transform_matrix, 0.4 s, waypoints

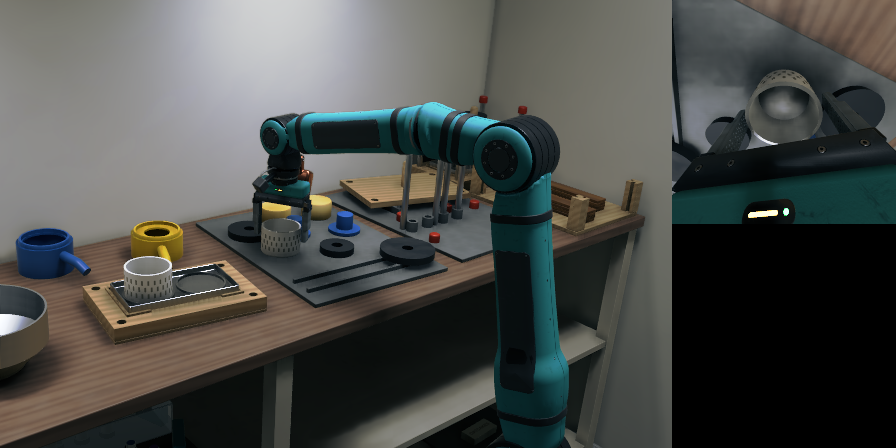R 649 292 54, 0 0 -100, 66 75 0, 101. Base. Camera -971 903 749, 85 -39 -36, -40 -92 6
matrix: -0.750 0.662 0.000 0.649 0.662 0.750 0.001 0.292 0.001 0.000 -1.000 0.054; gripper: 0.101
base: 0.000 0.000 0.000

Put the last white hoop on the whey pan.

matrix: -0.750 0.662 -0.001 0.649 0.662 0.750 0.000 0.292 0.001 -0.001 -1.000 0.054; gripper: 0.095
